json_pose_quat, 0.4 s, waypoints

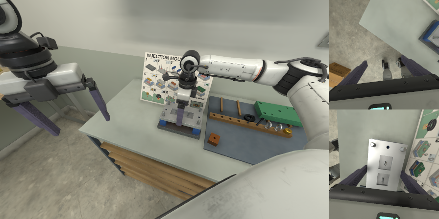R 461 -263 82, 0 0 -100, 75 -66 0, 120. L 436 115 223, 0 0 -100, 0 -100 0, 128. Base. Camera 146 -32 487, 65 -28 -70, -39 -92 0
{"right": {"position": [0.461, -0.263, 0.082], "rotation": [0.001, 0.912, 0.410, -0.001], "gripper": 0.120}, "left": {"position": [0.436, 0.115, 0.223], "rotation": [0.000, 1.000, 0.001, 0.000], "gripper": 0.128}, "base": [0.000, 0.000, 0.000]}

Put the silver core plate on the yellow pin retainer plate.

{"right": {"position": [0.460, -0.263, 0.081], "rotation": [-0.002, 0.912, 0.409, 0.002], "gripper": 0.128}}
